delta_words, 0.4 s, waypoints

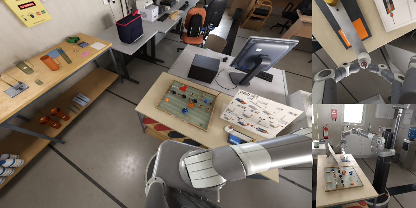R 936 788 86, 0 100 2, 87 -1 49, 18, tips 0 -22 158, 30 125 157, 0 20 161, -30 121 160. Base. Camera 924, 0 85 53, 100 0 0

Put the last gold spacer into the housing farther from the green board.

R left 43 up 44 near 1 cw 5 open 1t500500500i500500500m500500500r500503497 B500500500
